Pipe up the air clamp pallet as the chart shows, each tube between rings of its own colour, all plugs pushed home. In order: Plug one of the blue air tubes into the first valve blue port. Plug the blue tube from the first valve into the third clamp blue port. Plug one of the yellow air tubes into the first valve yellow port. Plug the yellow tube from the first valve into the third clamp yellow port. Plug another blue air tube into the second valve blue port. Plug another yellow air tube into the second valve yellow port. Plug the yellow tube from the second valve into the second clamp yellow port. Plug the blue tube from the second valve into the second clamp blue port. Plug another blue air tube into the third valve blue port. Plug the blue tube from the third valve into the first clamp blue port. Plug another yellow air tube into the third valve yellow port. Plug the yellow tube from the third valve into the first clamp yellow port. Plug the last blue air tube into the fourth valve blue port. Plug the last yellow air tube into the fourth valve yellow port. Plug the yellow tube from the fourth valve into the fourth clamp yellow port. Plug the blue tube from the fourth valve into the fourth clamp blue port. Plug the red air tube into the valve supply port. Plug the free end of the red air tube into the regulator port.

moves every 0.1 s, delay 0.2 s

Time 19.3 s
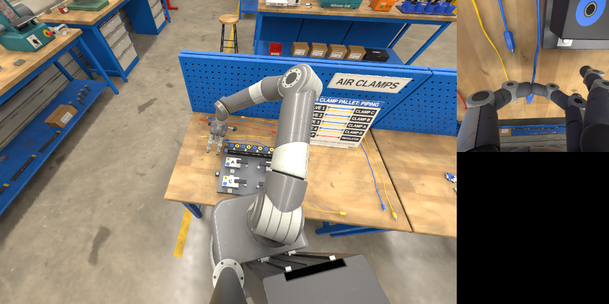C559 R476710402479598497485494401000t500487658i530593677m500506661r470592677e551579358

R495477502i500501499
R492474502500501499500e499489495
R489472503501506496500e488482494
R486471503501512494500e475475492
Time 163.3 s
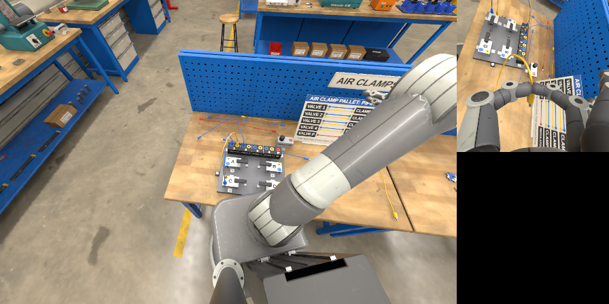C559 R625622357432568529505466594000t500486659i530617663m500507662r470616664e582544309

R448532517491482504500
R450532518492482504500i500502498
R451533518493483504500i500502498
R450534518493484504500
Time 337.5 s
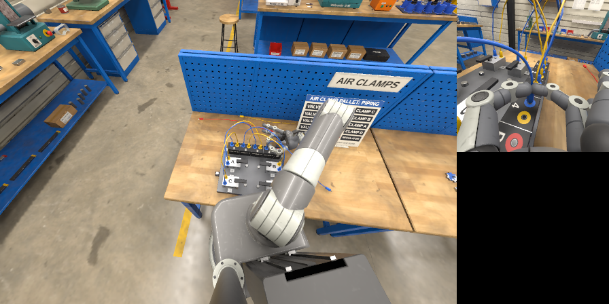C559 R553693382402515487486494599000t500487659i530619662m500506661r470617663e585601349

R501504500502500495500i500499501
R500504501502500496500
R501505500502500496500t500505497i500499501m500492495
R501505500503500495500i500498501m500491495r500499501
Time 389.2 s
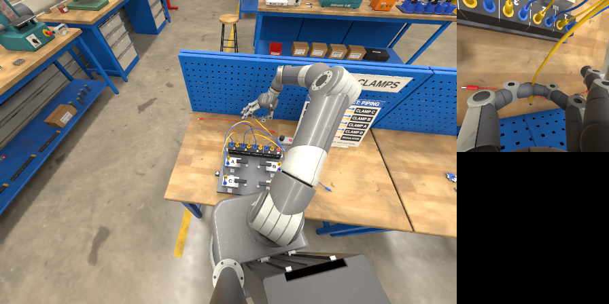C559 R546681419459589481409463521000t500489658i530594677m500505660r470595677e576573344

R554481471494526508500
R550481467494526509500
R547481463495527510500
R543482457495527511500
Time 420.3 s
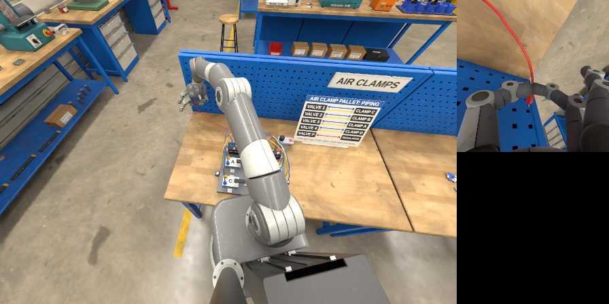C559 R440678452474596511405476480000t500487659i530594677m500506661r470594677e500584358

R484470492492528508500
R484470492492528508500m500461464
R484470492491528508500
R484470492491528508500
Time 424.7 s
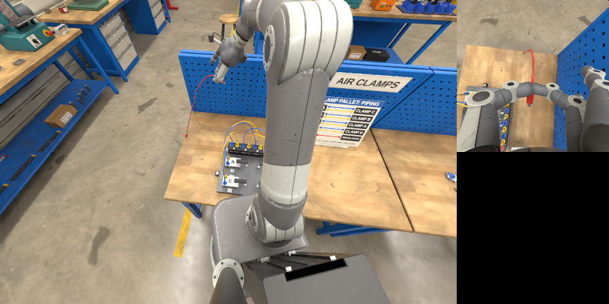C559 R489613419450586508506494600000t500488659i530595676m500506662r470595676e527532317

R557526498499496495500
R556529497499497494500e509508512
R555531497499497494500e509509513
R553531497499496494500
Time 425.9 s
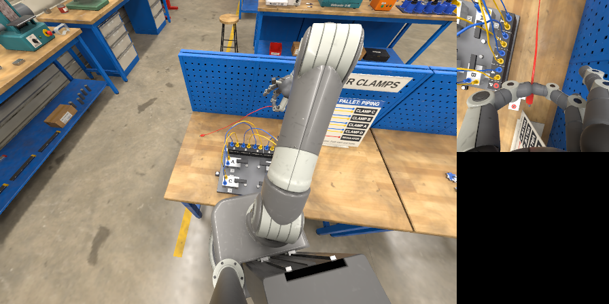C559 R561656415467594501494497600000t500488659i530589678m500506662r470589678e548547336

R535543493t500523482m500465468r500504498
R524536491500500502500t500525480i500502499m500462464
R513526489500499507500t500526479i500502499m500461462
R505518488500497513500t500525480i500501500m500462465
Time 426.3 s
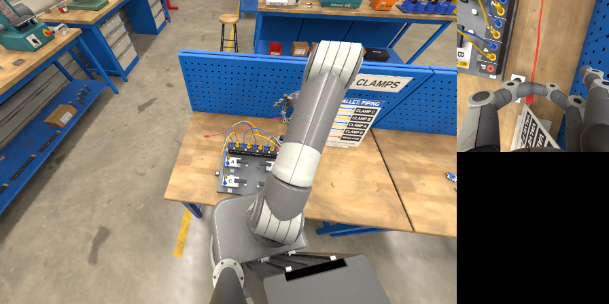C559 R578676412466594500494497600000t500488659i530592677m500506662r470593677e559557342

R498511486499495519500t500522483i500497501m500466470r500497502
R493505485498494524500t500519486i500492503m500470475r500493503
R491502484497494527500t500517488i500495502m500472479r500495502
R492502482497494529500t500520486i500501500m500469475r500499500
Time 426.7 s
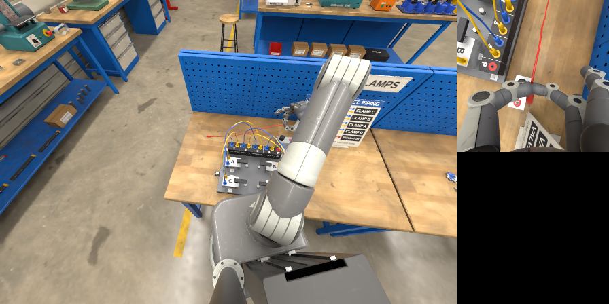C559 R579683406446584496489497599000t500488659i530592677m500506662r470592677e573568343

R492503480497494530500t500522483i500504499m500466470r500504499
R493505478497494530500t500524481i500504498m500463466r500505498
R492506477497494528500t500526479i500503499m500461462
R492506476497494525500i500502499r500502499
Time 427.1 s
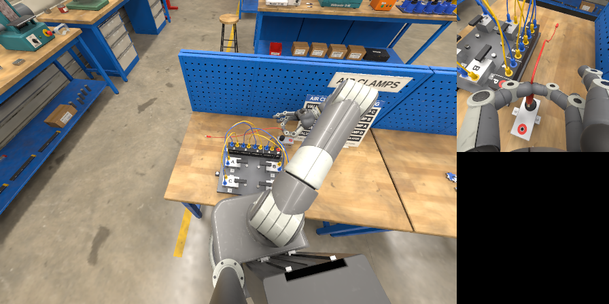C559 R574683398416553487481494598000t500488659i530591678m500506662r470591678e589589342

R492505475497496519500i500502499
R492505476498497512500
R493504478499498507500
R495504481t500525480m500462464
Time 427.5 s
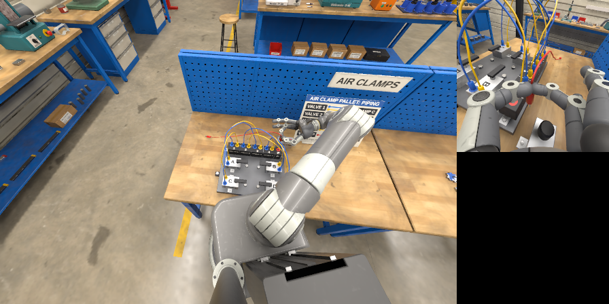C559 R571685387405523479477491597000t500488659i530594677m500506662r470594677e598603338

R498503487t500522483i500496502m500466470r500496501
Rt500519486i500492503m500469475r500493503
Rt500516489i500492503m500474480r500493503
Rt500514491i500497501m500478484r500498501
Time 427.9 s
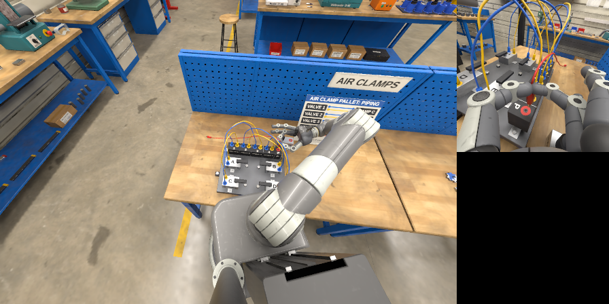C559 R570686380404519478476490597000t500488659i530593677m500506662r470592677e600602337

Ri500503499r500503499
Ri500505498r500505498
Ri500505498r500505498
R501505500499500500500i500504499r500504498e499505502
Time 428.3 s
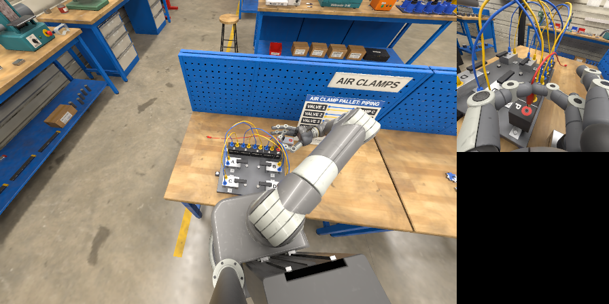C559 R570686380404519478476491597000t500488660i530589678m500506662r470589679e600602337

R503510499498500500500i500503499e498511505
R502510499498500500500e499511504
R498508499
R496506499
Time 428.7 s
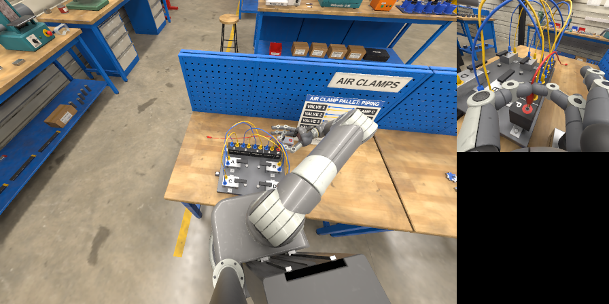C559 R570689380404519477476493597000t500488660i530594677m500506662r470594677e599606338

R496505499
R498505500
R499505500
R500505500t500516488m500474480r500501500
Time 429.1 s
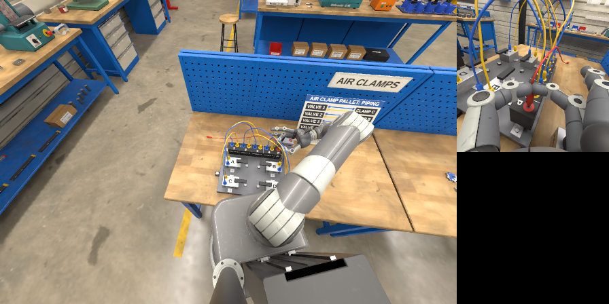C559 R569692380404519477476493597000t500488660i530594677m500506662r470594676e599607338

R501505499t500519486m500470476
R501505499t500517488i500502499m500472479r500501499
Rt500515489i500505498m500475482r500504498
Rt500513491i500508496m500479485r500507496
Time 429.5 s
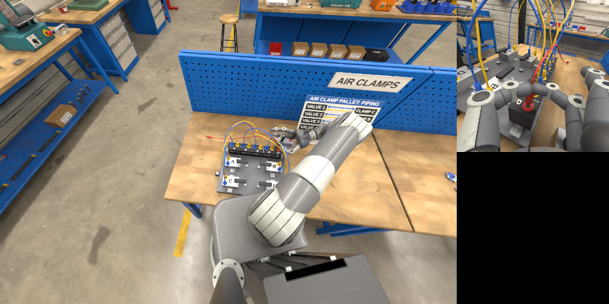C559 R569692380404519478476493597000t500488659i530594677m500506662r470595676e599608339

Rt500511493i500510495m500482488r500510495
Rt500509494i500510494m500486491r500510495
Rt500507495i500510494m500488493r500510495
R501504499501500498500i500508495r500508495
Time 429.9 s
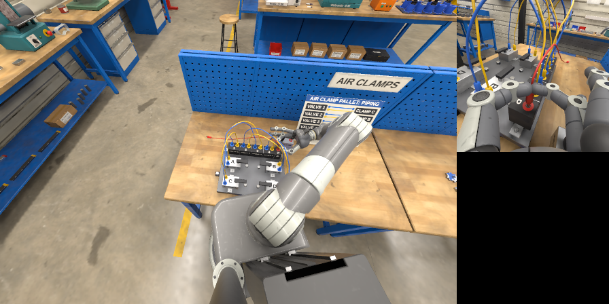C559 R569693380404519478476493597000t500487660i530603672m500506662r470603672e599608339

R501505499502500496500t500508494i500506496m500487491r500506496
R502505499503500496500t500509494m500486491
R502505499503500496500m500485491
R502506498503499496500t500510493m500484490
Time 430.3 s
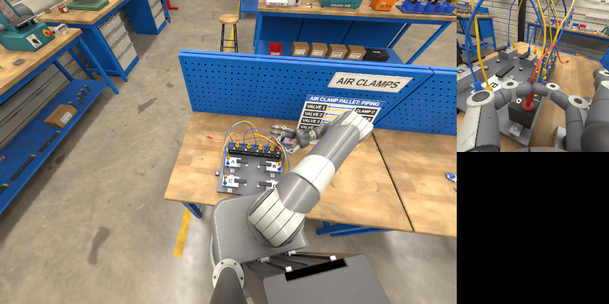C559 R569693380405522478476491597000t500487660i530612666m500507662r470612667e598605339

R502506498503499495500
R502506498503500495500t500511493m500483489
R502506499503500496500i500499501m500482489r500499500
R501506499503499496500m500482488r500499501
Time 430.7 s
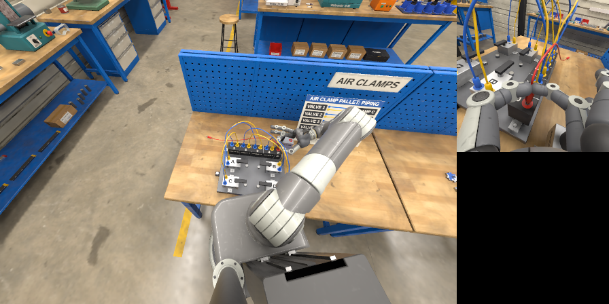C559 R569693380407529479475488596000t500487660i530613666m500506662r470613666e597600339

R501506499503500495500t500512492i500498501m500481488r500499501
R502507499503500495500m500480487r500499501
R502508499503499496500t500513492i500499501r500498501
R502508499503499496500t500513491i500499501m500479486
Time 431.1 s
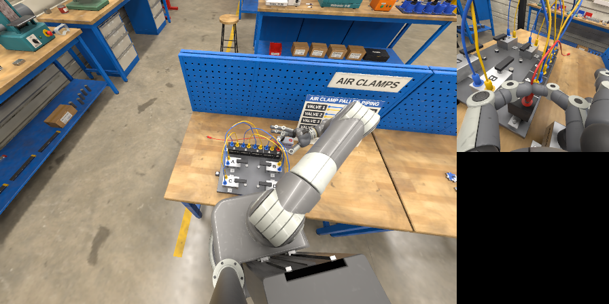C559 R570693380408536481475486596000t500487660i530612667m500506662r470613667e596595339

R501508499503500495500r500499501
R501509499503500495500t500511493m500483490
R502511499503500496500t500508495i500501499m500487493r500501499
R502514499i500502498m500488494r500502498
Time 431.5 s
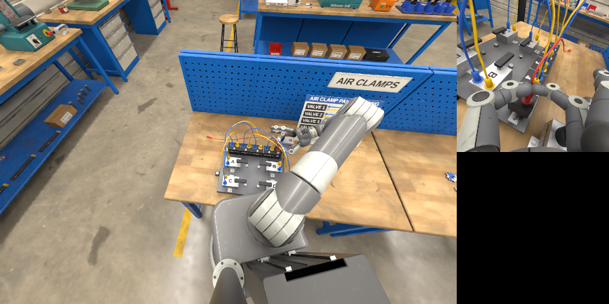C559 R570694380411542483474483595000t500487659i530611668m500506661r470611668e595590339

R501516499500499499500i500503498m500487493r500503498
Rr500503498
Rt500505497i500503498m500490496
Ri500503498r500502498
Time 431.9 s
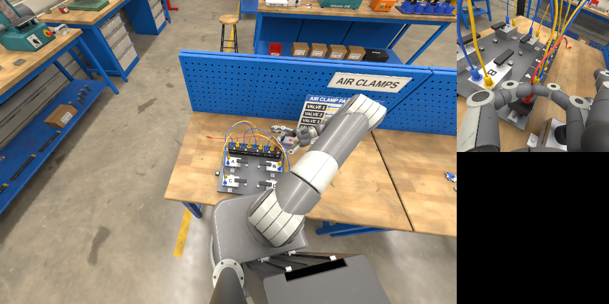C559 R570694381412545484473482595000t500487659i530613666m500507661r470613666e594589339

hold
R502516499i500503498r500503498
R502518499
R502519499
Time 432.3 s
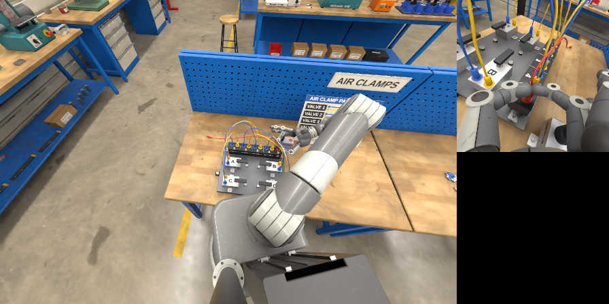C559 R570694381412545484473482595000t500487658i530616664m500507660r470615664e594589339

hold
hold
hold
R502520500
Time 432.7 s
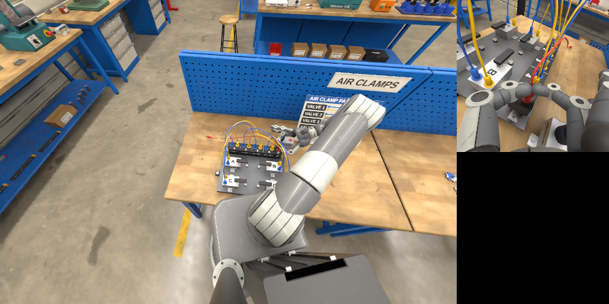C559 R570695381412545484473482595000t500487658i530618663m500507660r470617663e595589340

R502521500
hold
hold
hold
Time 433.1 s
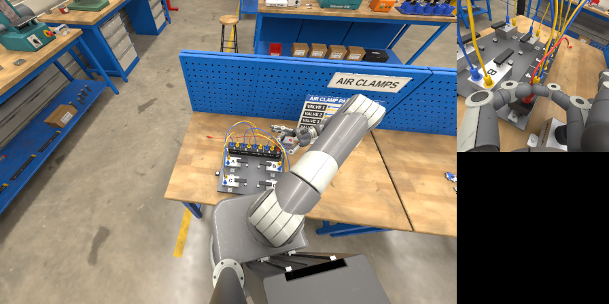C559 R570695382412545484474482595000t500486658i530618663m500507660r470617663e595590340

R502523499
R502524499
hold
R501502504500500500500
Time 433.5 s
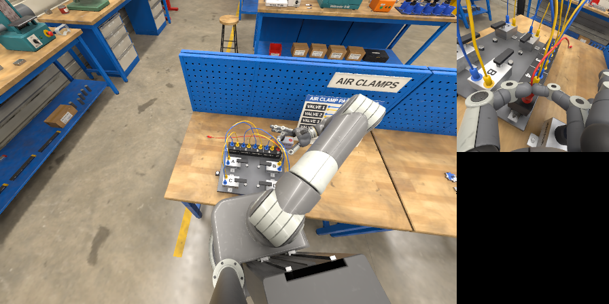C558 R570695382412545484474481595000t500487658i530618663m500508660r470617663e595590340

hold
R500505503r500501499
R501507501
hold
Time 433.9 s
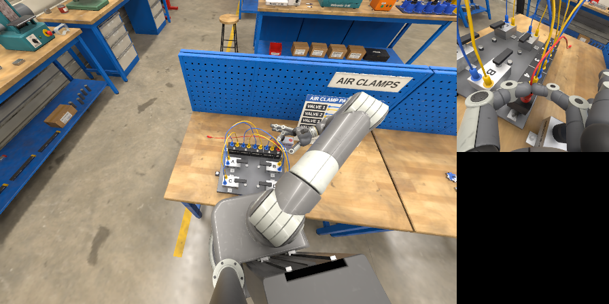C559 R570693381412545485474482595000t500485659i530618663m500506661r470617663e594588338

hold
R500506501498499502500
R500504501497499504500
R500503500497500505500
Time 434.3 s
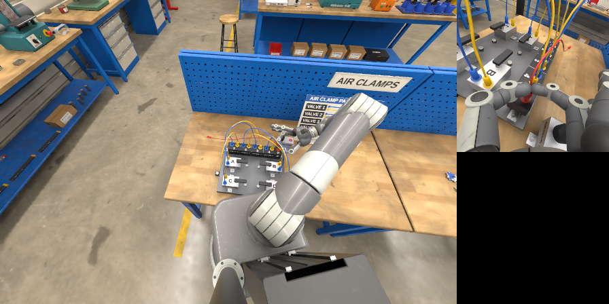C559 R570693381412545484474482595000t500485659i530618663m500506661r470618662e594589339

R500501500496500506500
R500500499496499506500
R500500500496499506500t500507496m500490495r500499501
R499499499496500506500t500508496i500499501
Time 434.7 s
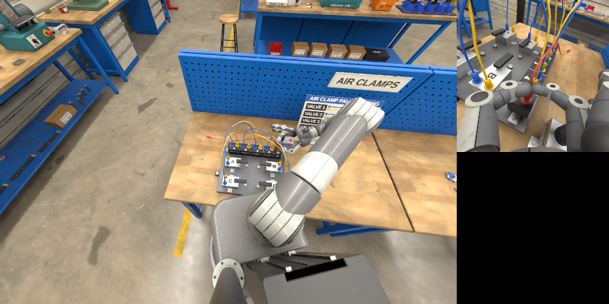C559 R570693381409537481475486596000t500486659i530618663m500506661r470618662e596595338

R499498499496500507500m500489494r500498501
R499497500496500507500i500498501m500488493r500498502
R499496500495500506500t500509495m500487492r500498501
R499496499496499505500i500499501r500498501
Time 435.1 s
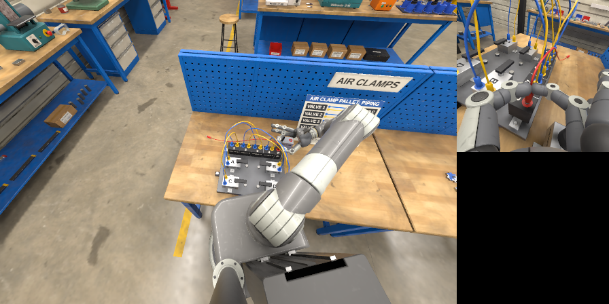C559 R570692380406527479475489596000t500486659i530617663m500506662r470616663e598602338

R500496499497499505500t500510494i500499501m500486491
R500499499498500503500m500485491r500499501
Rt500511494i500498501m500484490r500498502
Ri500496503r500495504
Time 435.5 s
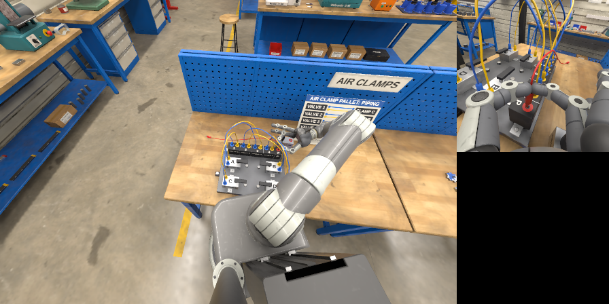C559 R570690380404518477475493597000t500486659i530615665m500506662r470614665e599606338

Rt500511493i500494504m500483489r500493505
Rt500512493i500493504m500482488r500494504
R501501500500500501500i500495503m500481488r500495503
R502500500501500503500i500494503m500481487r500496502
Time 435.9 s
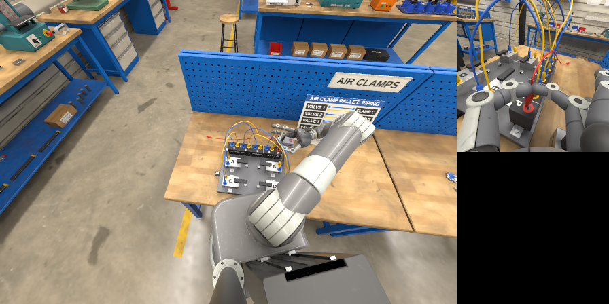C559 R570690380404518477476493597000t500487659i530610668m500506662r470609669e599606338

R503499500503500505500t500513492i500494503m500480487r500496502
R504498500504500506500i500494503m500479486r500495503
R504498500503500506500t500514491i500495503r500494503
R504500500502500506500i500496502m500478485
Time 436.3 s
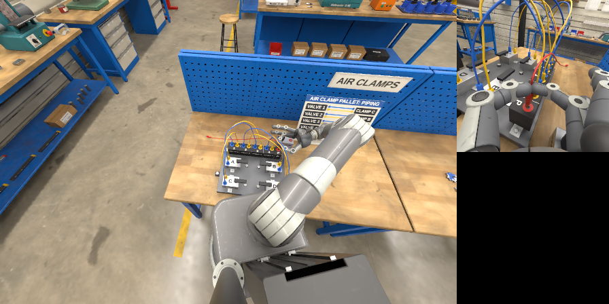C559 R571690380404514478476489596000t500487659i530603672m500506662r470604672e601610336

R503501500502500504500i500496502r500496502
R499504500501500502500i500496502m500477484r500496502
R495505499
R494506499i500497501r500497501
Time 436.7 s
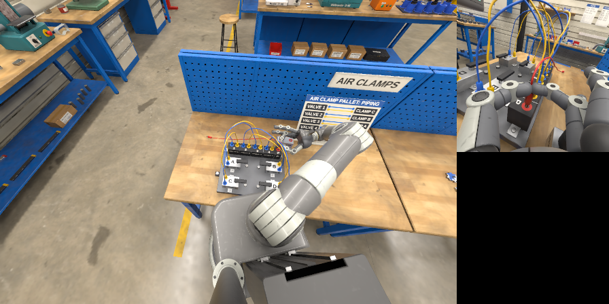C559 R572690380403508478477484596000t500487659i530598675m500506662r470598675e603616334

R496505500
R498505499t500516490m500475483
R500506499t500517489m500474481
R502507499t500517488i500502500m500473480r500502499
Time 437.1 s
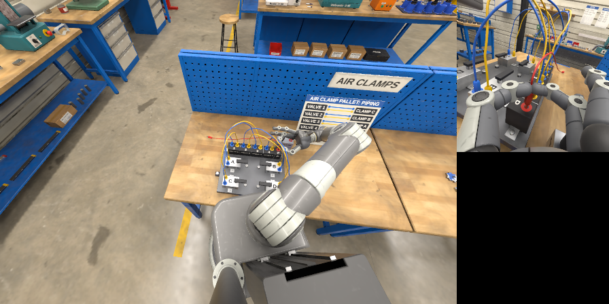C559 R570691380403507478477484596000t500487659i530594676m500506662r470595676e603616335

R502507499t500518488i500504499m500472479r500503499
Ri500505498r500505498
Rt500518487i500505498m500471478r500505497
Ri500505497m500470477r500505498
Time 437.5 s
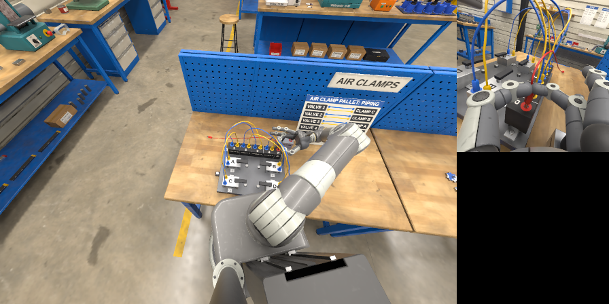C559 R570692380403507478477484596000t500488659i530597675m500507662r470597675e603617335

Rt500519486r500504498
R502507499m500469476
R502509499t500520485m500469475
R502510498m500468475
